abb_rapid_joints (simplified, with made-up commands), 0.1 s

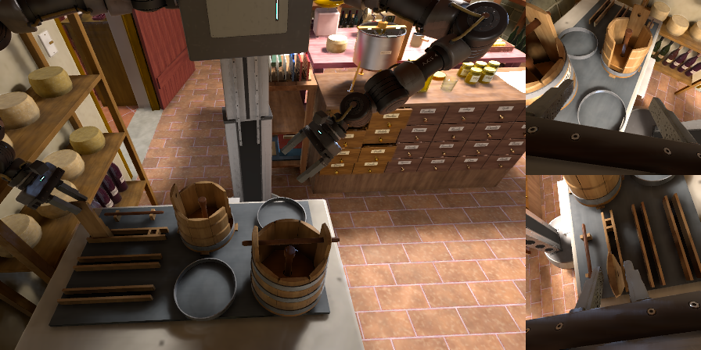R joints 84 74 -127 81 -36 38 -159, 403 -517 184, 6 57 -82, 99 -12 0, 31. L joints 78 43 -117 121 -13 -10 -115, 416 75 255, 11 -76 -64, -99 -14 0, 110. Torso joints 938. Base. Camera 973 -92 774, -71 10 -70, 16 99 -1
T_ROB_R: MoveAbsJ [83.9,73.6,-127.2,80.6,-35.6,38.1,-159.5], v10, fine, tool0;
T_ROB_R: g_MoveTo 30.7;
T_ROB_L: MoveAbsJ [77.6,43.3,-116.7,121.0,-12.6,-10.3,-114.7], v10, fine, tool0;
T_ROB_L: g_MoveTo 110.0;
Set_torso [937.9];
Set_base [0.0,0.0,0.0];

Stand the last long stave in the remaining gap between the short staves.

T_ROB_R: MoveAbsJ [84.1,73.6,-127.8,80.7,-34.9,38.0,-159.2], v30, fine, tool0;
T_ROB_L: MoveAbsJ [77.6,43.4,-116.7,121.1,-12.6,-10.3,-114.7], v10, fine, tool0;
